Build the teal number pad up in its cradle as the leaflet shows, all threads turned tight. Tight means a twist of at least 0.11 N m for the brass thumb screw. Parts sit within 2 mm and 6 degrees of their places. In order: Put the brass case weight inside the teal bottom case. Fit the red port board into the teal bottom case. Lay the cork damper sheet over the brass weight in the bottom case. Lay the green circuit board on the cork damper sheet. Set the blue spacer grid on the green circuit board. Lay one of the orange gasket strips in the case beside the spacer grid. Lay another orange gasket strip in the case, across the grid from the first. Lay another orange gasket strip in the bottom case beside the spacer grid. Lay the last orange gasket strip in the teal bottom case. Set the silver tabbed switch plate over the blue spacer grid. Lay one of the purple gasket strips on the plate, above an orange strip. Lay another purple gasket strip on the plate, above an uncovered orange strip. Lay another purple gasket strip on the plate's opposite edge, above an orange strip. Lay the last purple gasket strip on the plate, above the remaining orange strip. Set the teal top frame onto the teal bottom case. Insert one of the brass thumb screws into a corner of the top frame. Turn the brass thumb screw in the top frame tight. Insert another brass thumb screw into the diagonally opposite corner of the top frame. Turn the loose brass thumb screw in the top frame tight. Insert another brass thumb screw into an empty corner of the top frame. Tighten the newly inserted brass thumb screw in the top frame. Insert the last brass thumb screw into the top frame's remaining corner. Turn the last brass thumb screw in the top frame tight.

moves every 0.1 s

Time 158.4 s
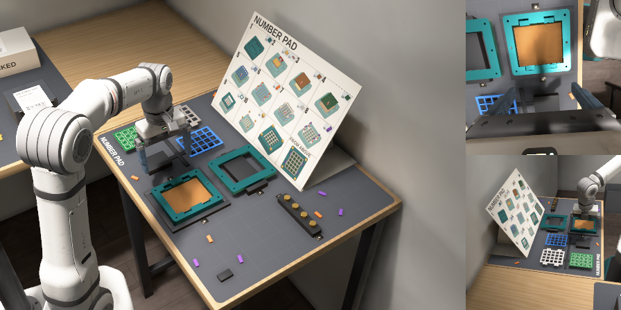C543 R457727495506599492416500445108e428638414

R468501546503500502500
R469501545503500502500
R469502544503501502500
R471506541503501502500
R475512536503500502500
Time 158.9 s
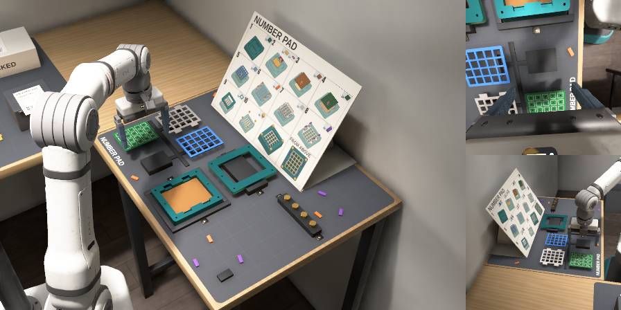C543 R441729518503600496416500446108e428642430

R483517524504500502500
R491519513503501502500
R497515505502501502500
R499512502501500501500
R500506500
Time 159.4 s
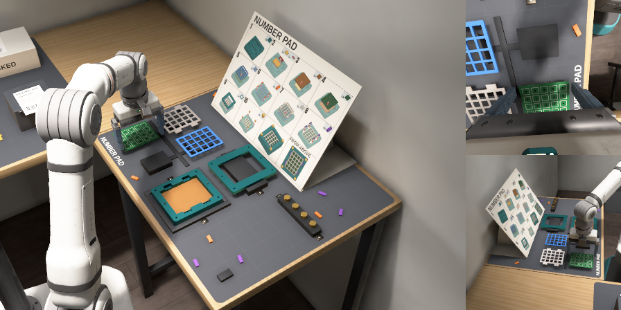C543 R437736523500600499416500446108e427645436

hold
hold
R500504500501499500500
R499507500501498501484
R499506500501498501500
hold
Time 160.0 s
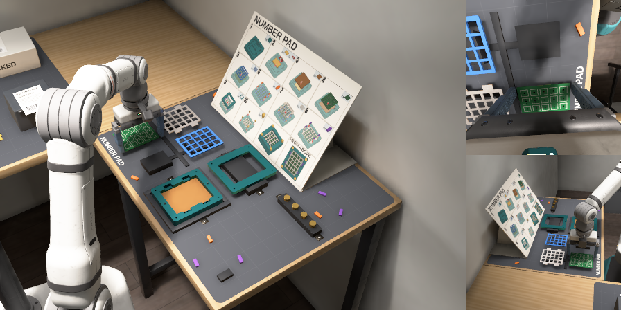C543 R437739523499600501417500445105e427645437

hold
hold
hold
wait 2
R500491499500500499500
R502481497499500499500
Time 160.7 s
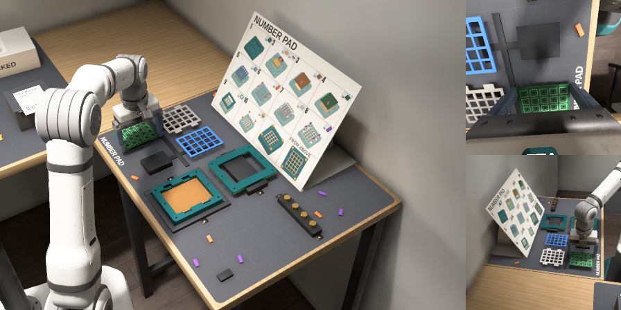C543 R437736523500600501417501444102e427645436

R508474489499500499500
R516475479498500498500
R524481466498500498500
R530490457498500498500
R533496453498500498500
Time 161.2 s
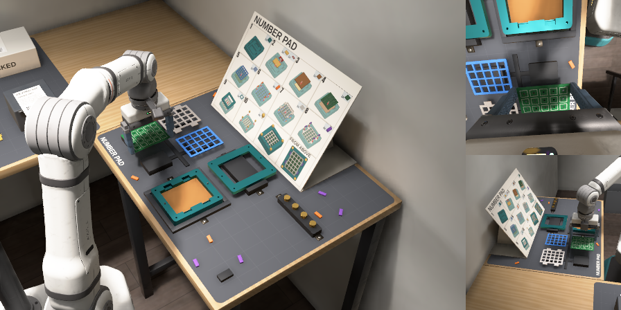C543 R448727507503600498417501444102e428640423

R533498453498500498500
R533500454497500498500
R534500453497500498500
R533500453498500498500
R533500453498500497500
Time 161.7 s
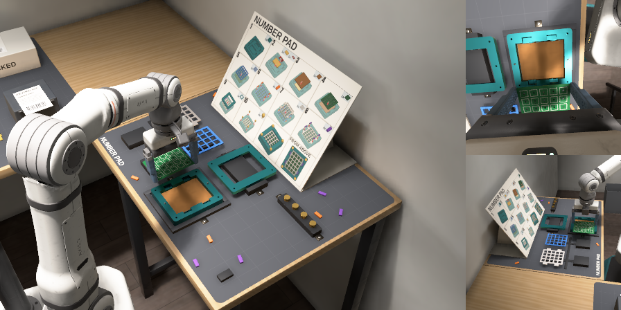C543 R465727482506600495417502444102e427637407

R530501457
R526502463498500498500
R520505473497500498500
R514508482497500497500
R507510491
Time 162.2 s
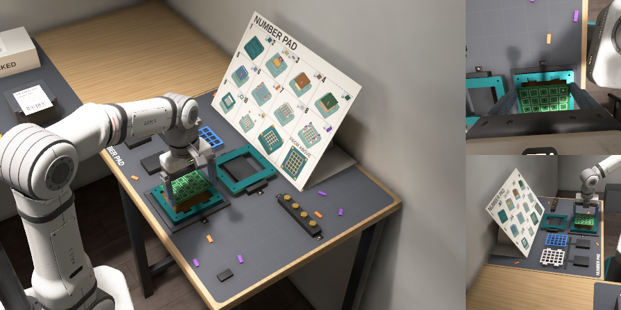C543 R476730467510599491417503444102e425636399

R503509496
hold
hold
hold
hold
R499504502500501500500
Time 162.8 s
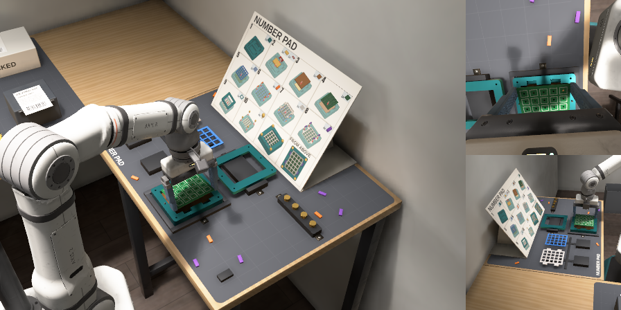C543 R476731467510599491417503444102e425636400

R498507504
R498507503
R499504501
R499503500
R499502499
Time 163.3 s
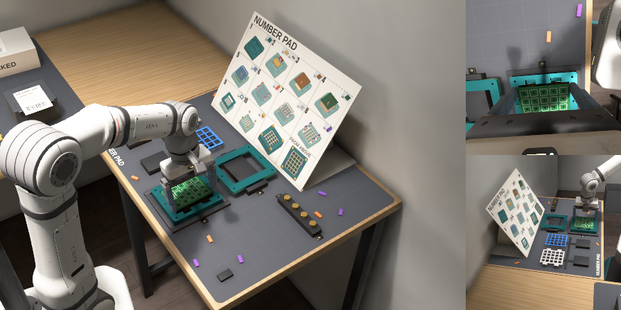C543 R476734468510599491417503445102e426636401

R499502499500500501500
R499501499499500502500
R500502501498500502500
R500502501497500500500
R499501502497500499500
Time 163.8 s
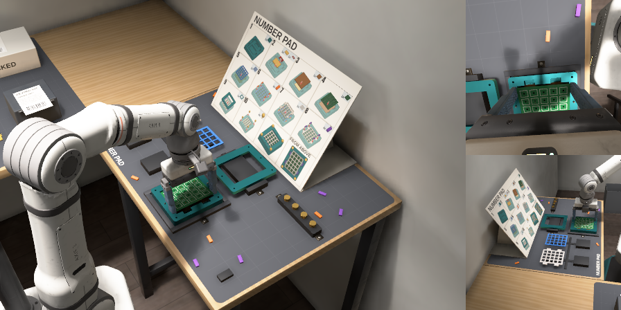C543 R475735468509599487417500445102e427636403

R499501502498500499500
hold
hold
hold
R499500500500500500510
R499500500500500500506
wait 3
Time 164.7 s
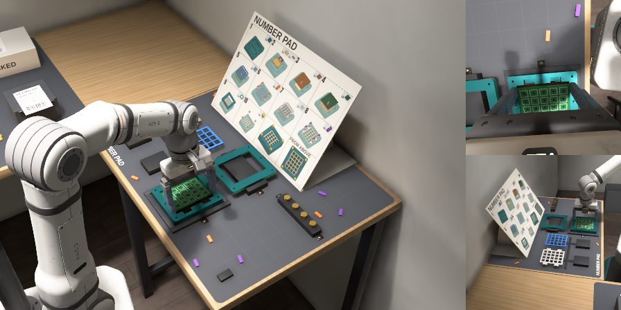C543 R475736468509599486417500445102e428636404

hold
hold
hold
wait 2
R500491501
R501482505501500501500
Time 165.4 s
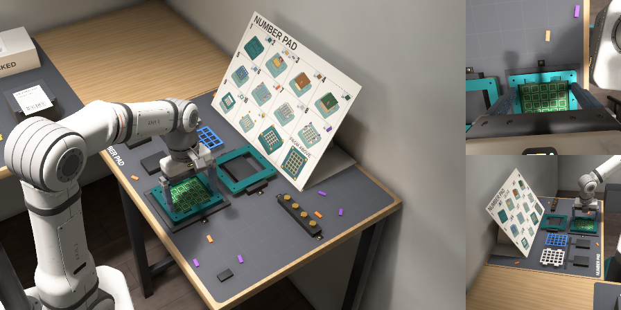C543 R475733468509599486417500445108e427636404

R502479518502500501500
R504482531503501502500
R505489541503501502500
R506495544503501502500
R505499546503500502500
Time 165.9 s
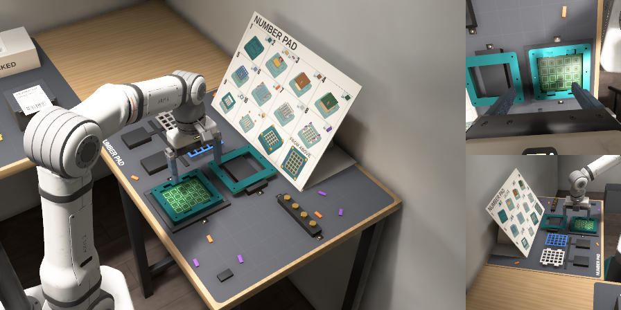C543 R477727484506599491416500446108e432638412

R505500546503500502500
R505501546503500502500
R506502546503501502500
R505506544503501502500
R504510541504500502500
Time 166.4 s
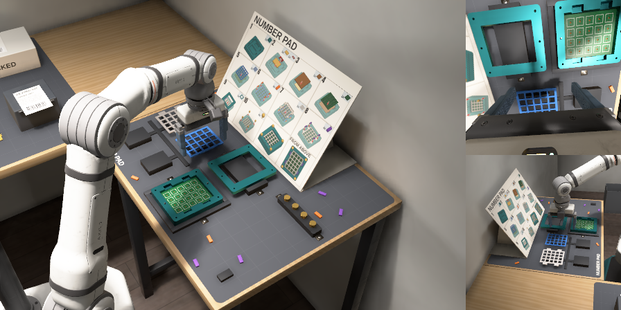C543 R480729510502600496416499446108e440644430

R503515529504500501500
R502518516503500501500
R501516506502500501500
R501511502
R500505500
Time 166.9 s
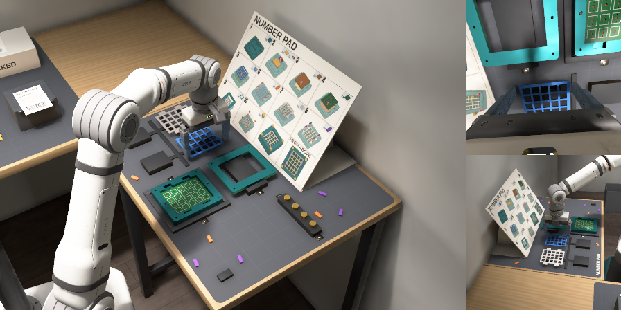C543 R481736517500600499416500446108e443648438

hold
hold
hold
R499504499501499500500
R499508499501498501484
R500506499
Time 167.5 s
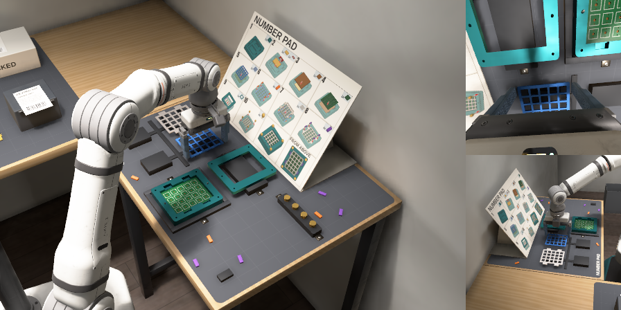C543 R481738517500600500416500445108e443648437

hold
hold
hold
hold
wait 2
R500491499500500499500
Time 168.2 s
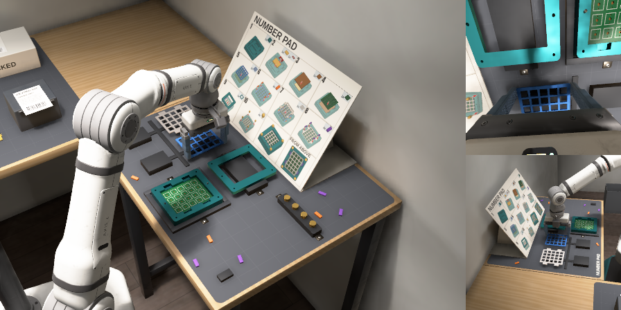C543 R481738517499600500417500445102e443648438

R499482496
R498475486499500498500
R498476473498500498500
R497482462498500498500
R496490456498500498500
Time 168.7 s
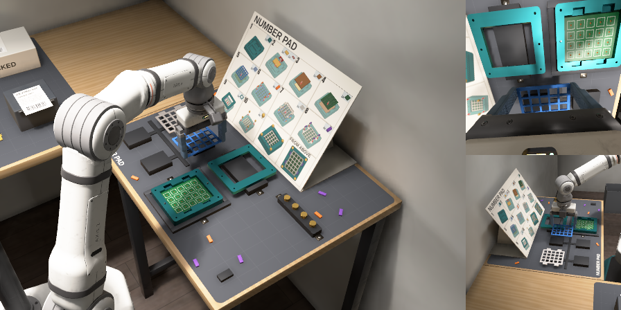C543 R480728507503600499417501445102e439643427

R496496454497500498500
R496498453497500498500
R496500453497500498500
R495500453498500498500
R496501455498500498500
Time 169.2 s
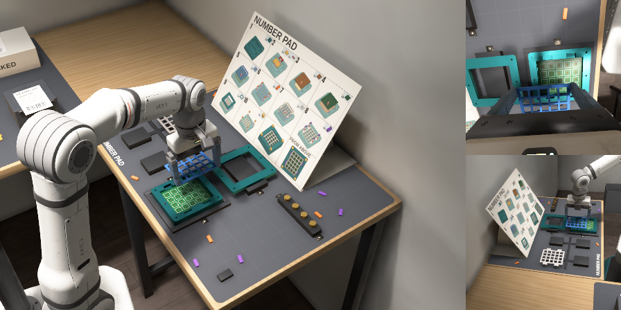C543 R477727479507600495417503445102e430637409

R497502457497500498500
R497505467497500498500
R498507477498500498500
R499509489498500498500
R500508496
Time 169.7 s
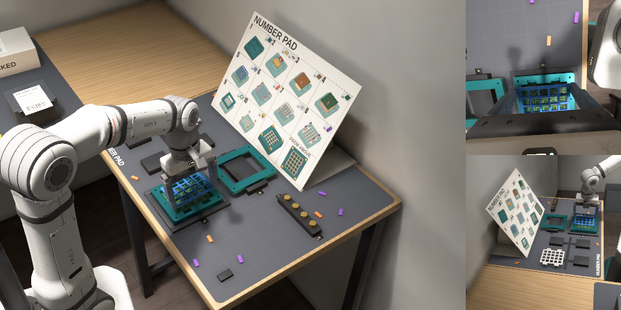C543 R476730467510599491417504444102e425636399

R500505500
R500502500
hold
hold
R499503502
R499506503500501501500
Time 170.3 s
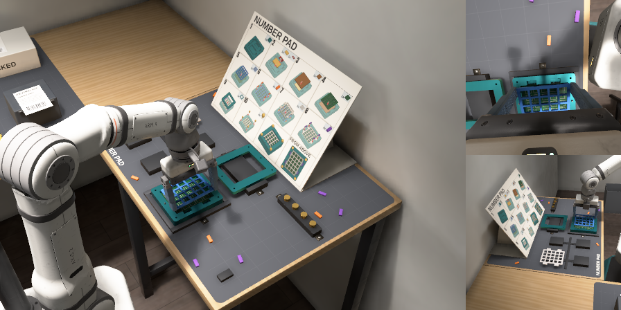C543 R476732467510599491417504445102e425636400

R499506502
R500504501
R499502500
R499502499
R499502499
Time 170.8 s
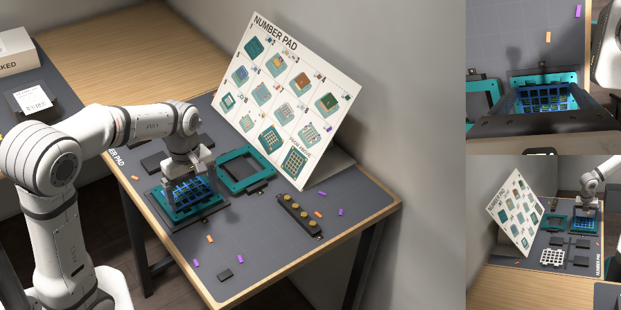C543 R476734467509599491416503445102e426636401

R499502500499500501500
R499502501499500502500
R500503501499500502500
R500503501500500501500
hold
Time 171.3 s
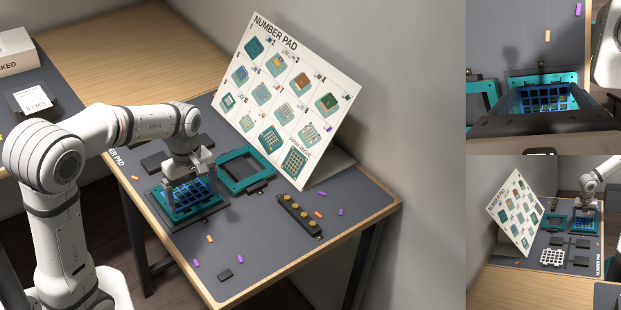C543 R476735467507599489416500445102e427636403

R499501501
hold
hold
hold
R500500500500500501510
R500500500500500501506
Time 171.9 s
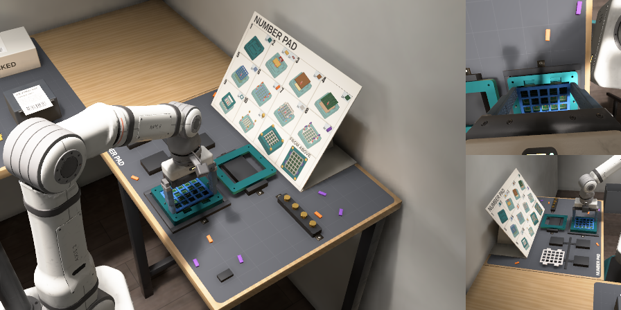C543 R475736468506599490416500445104e427636403

hold
hold
hold
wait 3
R500491500
R500482501500499500500
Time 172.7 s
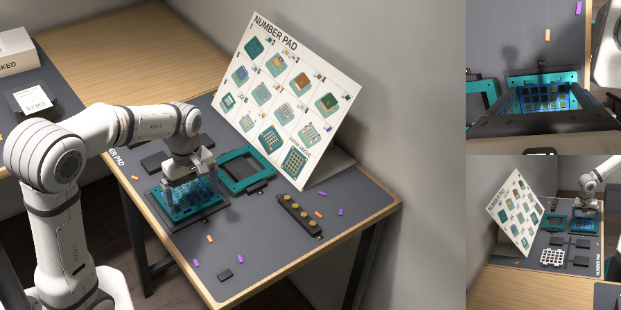C543 R475735468506599490416500445108e427636403

R500480506500493499500
R500483515499486499471
R499489534498477498500
R499493551497470497500
R499498560497467497500
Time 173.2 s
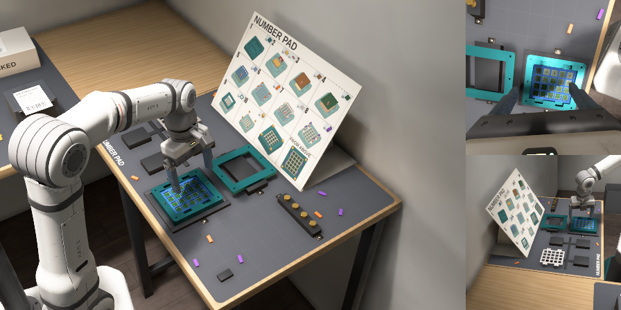C543 R475727481513599490437500422093e429637408

R499499561498467497500
R499500561499467497500
R499500562500467496500
R499500563500467496500
R499500563500467496500
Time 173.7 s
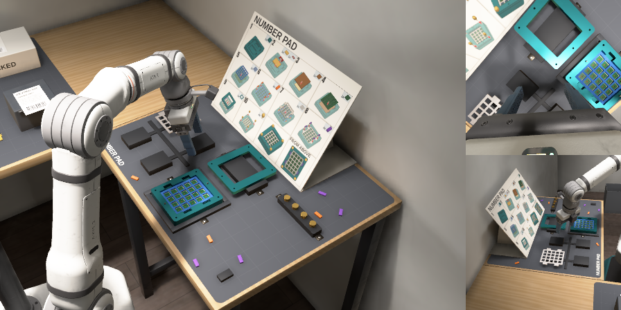C543 R475727513523597498493499400079e434643430

R499500563501467496500
R498500563502467497500
R498499562502468497500
R498500563502469497500
R498500563503471497500
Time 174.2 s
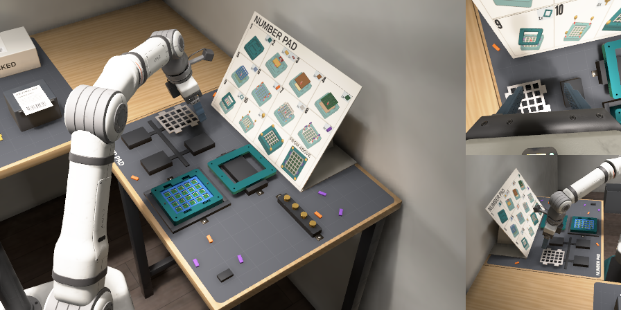C543 R474726546526596514549499413079e436653449

R497500563503473497500
R498501563503474498500
R500504561503476499500
R505511552503478499500
R508516541503480499500
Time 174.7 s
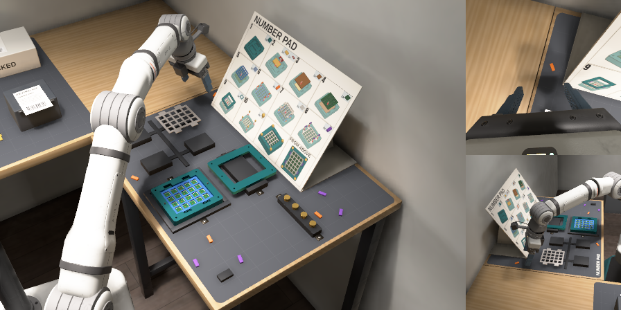C543 R473728575520594527581500441079e441673471

R511519527503481499500
R511519515503484499500
R508514507503490499500
R506509504501495500500
R503504502
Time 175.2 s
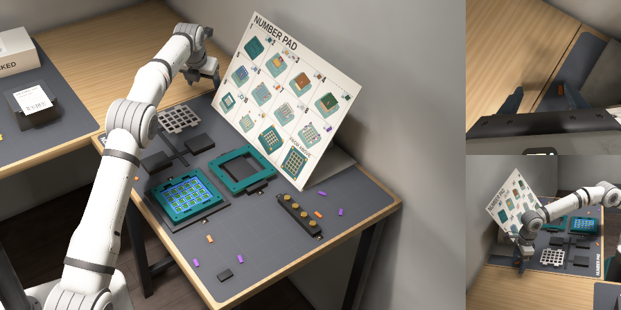C543 R478737586513593535594500465079e445682476

hold
hold
R500500500
R500501500500500500490
R501502498500501500500
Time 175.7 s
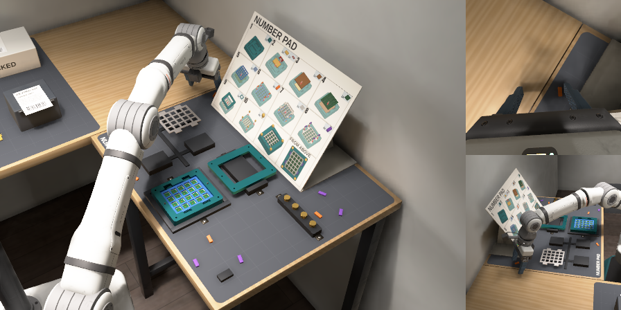C543 R478738586513593535594500465079e446682476

R503504496499502501500
R504506496
R503508497
R502505498
hold
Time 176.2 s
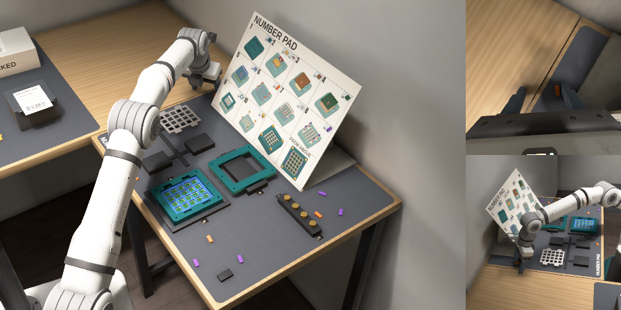C543 R479740584513593534593500464069e446682475

hold
R499500499500500500460
R499500499500500500460
R500500500500500500460
R500500500500500500460
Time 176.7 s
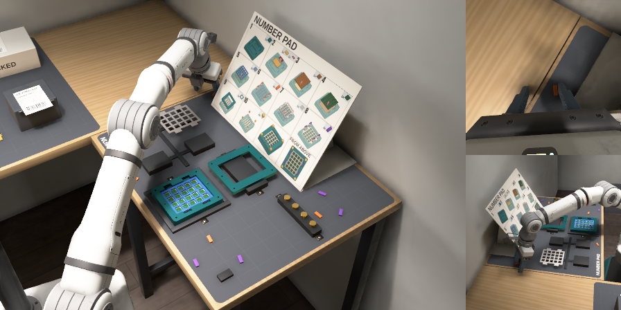C543 R479740584513593534593500464057e446681475

R500500500500500500460
R500499500500500500460
R500500500500500500461
hold
hold
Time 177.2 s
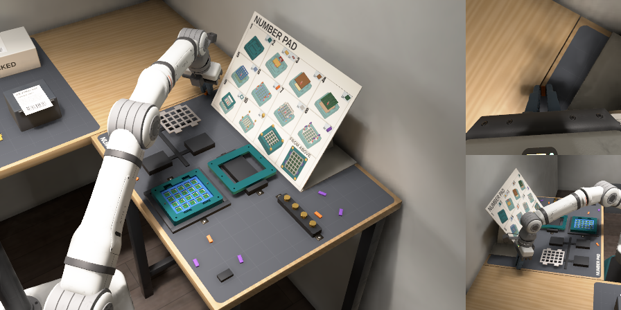C543 R479740584513593534593500464008e446681475

hold
hold
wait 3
R500491500500502499500
R500481499501504499500
R499471491502506499500
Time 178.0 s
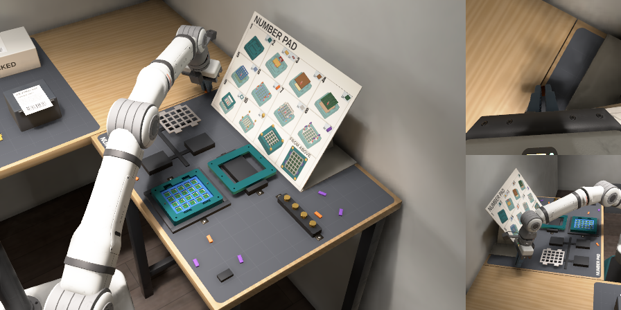C543 R479737584514593534592500461007e446681475

R499468481502507499500
R497474463502508499500
R495485448502509499500
R494492438503509499500
R494497437502509499500
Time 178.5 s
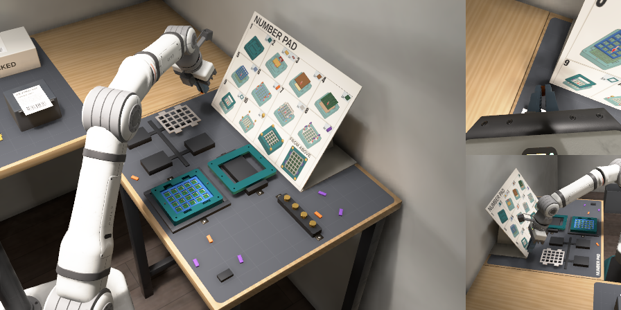C543 R478726564521591536585501448007e440657454

R494501437501509499500
R494501437501509498500
R494500437501508498500
R494500437501508499500
R495501437501509499500
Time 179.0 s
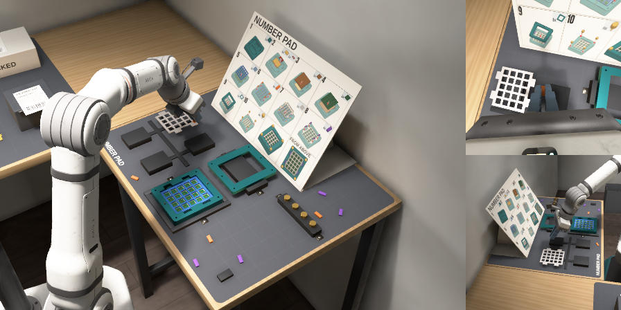C543 R474726534529589536577501437007e432641426

R495501437501509498500
R494500438501509498500
R494500439501509498500
R496502445501509498500
R497505454501509498500
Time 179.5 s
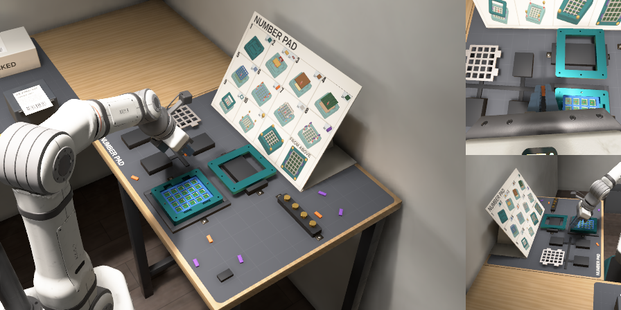C543 R471726499538586534565501424007e423636399

R498509468501509498500
R499512480501508498500
R500512490501505499500
R500510496500503500500
R500505500
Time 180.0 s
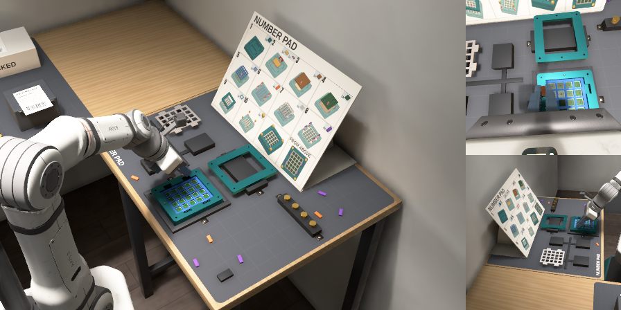C543 R470731489544585531556501417007e422636393

hold
hold
hold
R500503499
R500506499
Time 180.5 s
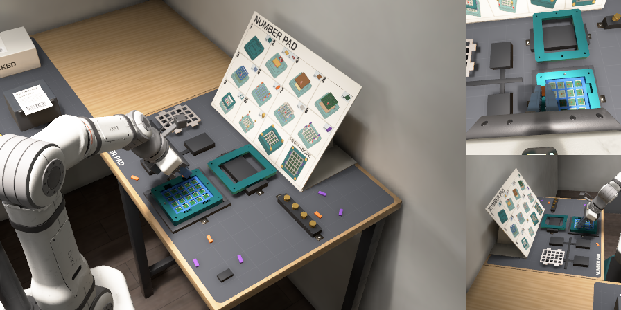C543 R470733489544585530556501417007e422636394

R500507499
R500505500
R499503500
R499501500
R499500499497500504500
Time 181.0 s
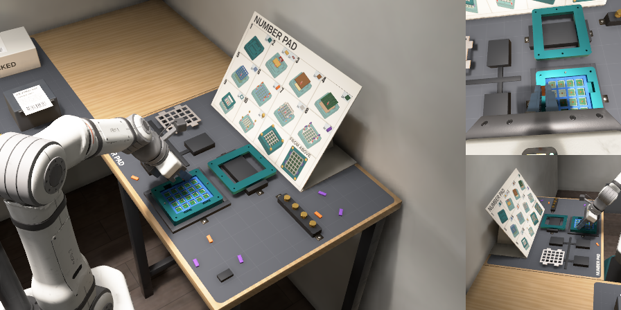C543 R470735488543585530556501417007e422636395

R499501500494500509500
R500501501493500511500
R499501502493499510500
R500501501495499506500
R500501501
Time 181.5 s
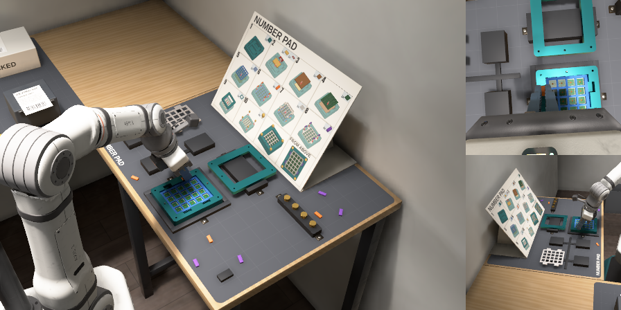C543 R470735489530593520556500417007e424636400

hold
R499500501501500500500
R499500501501500500510
R500500501501500500506
hold
hold
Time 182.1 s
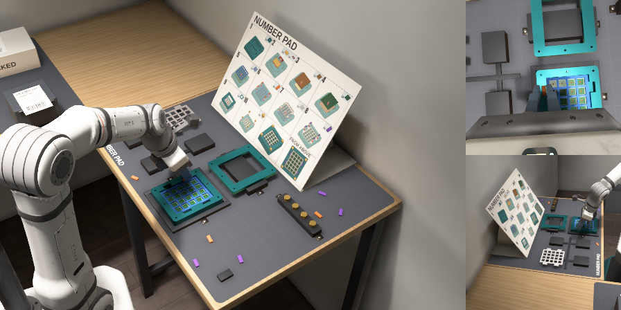C543 R470735489530593521556501417013e424636400

hold
hold
R500491499499505501500
R503482497498510503500
R516480493498516504500
R531484488498521505509
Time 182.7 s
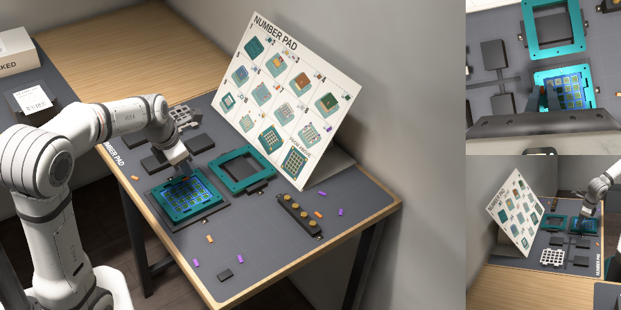C543 R472730488529594515545501411013e424636400

R547490484498523505500
R557495481498523505500
R562499480498523505500
R562500480499524505500
R562500479499524505500
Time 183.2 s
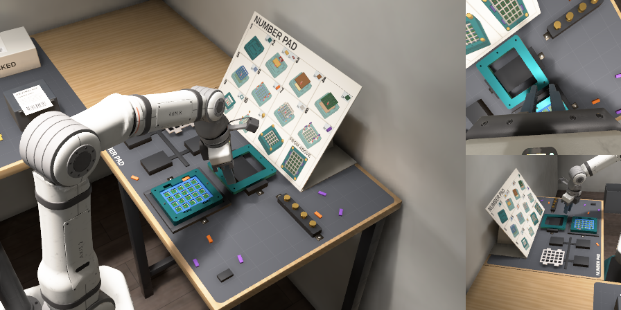C543 R501727478523597502504501400022e433637409

R562500479500523506500
R562501480501523506500
R562501481501523505500
R561502481501523504500
R559504482501523504500
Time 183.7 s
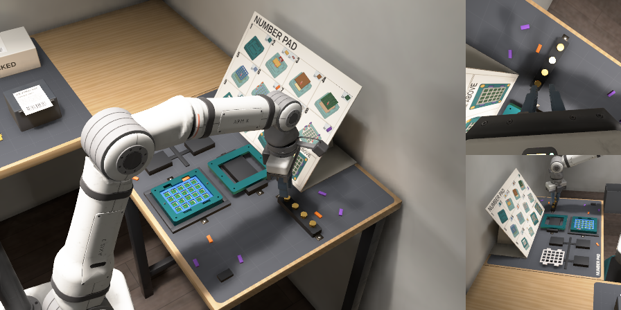C543 R534727467511599496462500408022e454644417

R550511485502523505500
R537519489503523505500
R520523494503523504500
R508522498503522503500
R501518500503515502500
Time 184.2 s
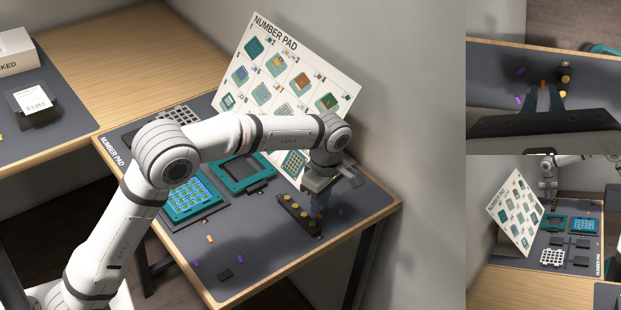C543 R550736462501600498428499431022e471652420

R500512500502508501500
R499505500
hold
hold
hold
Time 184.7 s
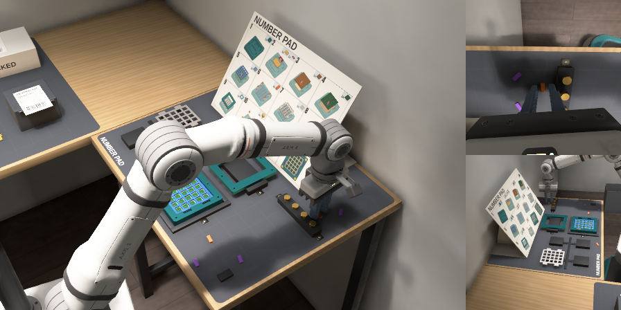C543 R550740462500600500423500436022e472653420

R500503501
R500506501500499499478
hold
R499501500
hold
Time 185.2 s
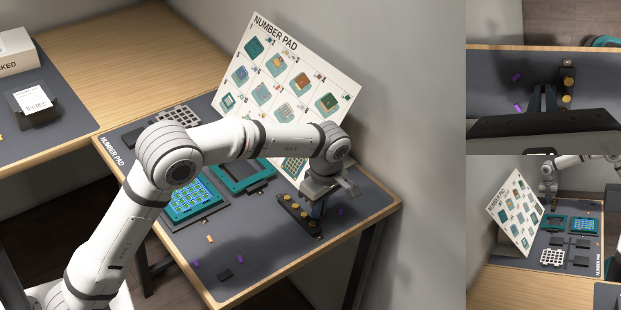C543 R550741462500600500423500436007e472653420

R500500500
hold
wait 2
R500491500500495501500
R498481500501489501500
R491472501502482502500
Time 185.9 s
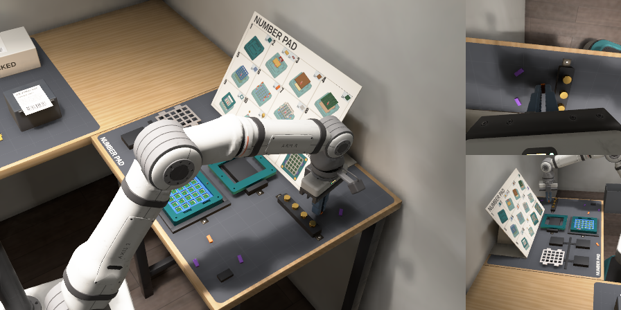C543 R549736462499600501431500428007e471652420

R481469502502476503500
R464475504502474503500
R448484504501474503500
R440492505501474503500
R440498505501474504500
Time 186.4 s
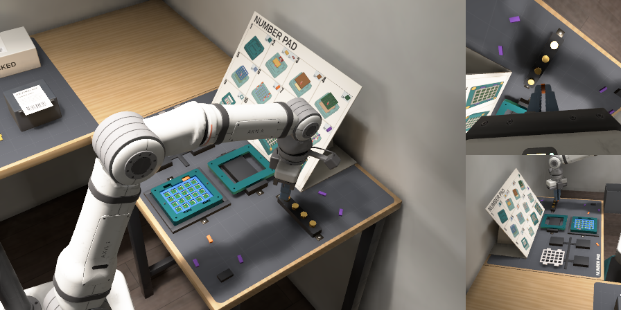C543 R526727465494600502471500404007e456644415

R440500505501474505500
R439500505500474505500
R439500505500474504500
R441501504500473504500
R446502503500473504500
